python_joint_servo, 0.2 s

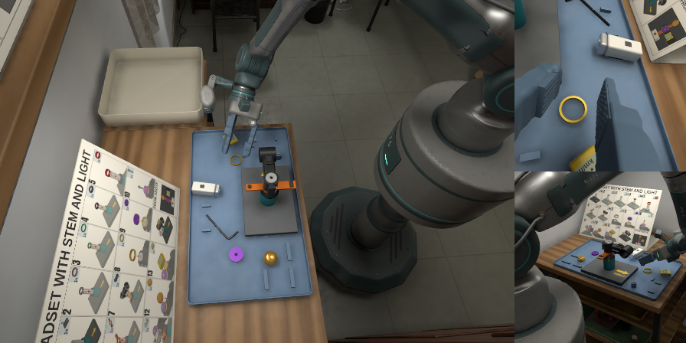R joints 7 60 94 71 56 26, 623 122 64, 10 78 -62, 100 -6 8, 41. Torso joints 263. Camera 464 571 801, 8 -48 -88, -98 -22 3
arm.servo_j([0.124, 1.042, 1.648, 1.240, 0.978, 0.452])
arm.gripper.move(0.041)
torso.move(0.263)

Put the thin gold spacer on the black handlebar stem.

arm.servo_j([0.147, 1.083, 1.685, 1.396, 0.984, 0.353])
